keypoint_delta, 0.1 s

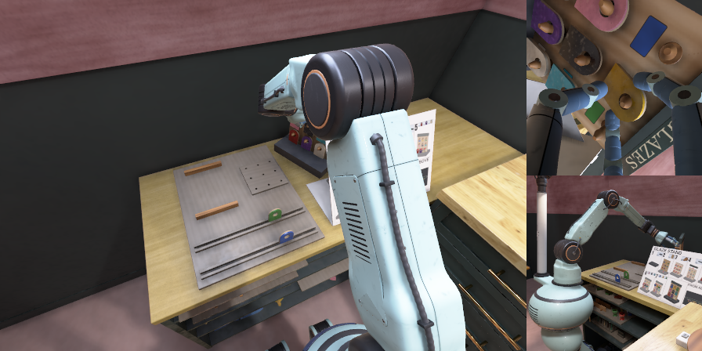R 166 463 706, 57 55 62, 35 -84 42, 38, tips 0 -17 147, 29 15 149, -28 13 149. Base. Camera 697, 0 75 66, 100 0 0

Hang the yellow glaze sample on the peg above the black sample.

R498525498524448530504465506t500500500i493499499m507499499 B500500500
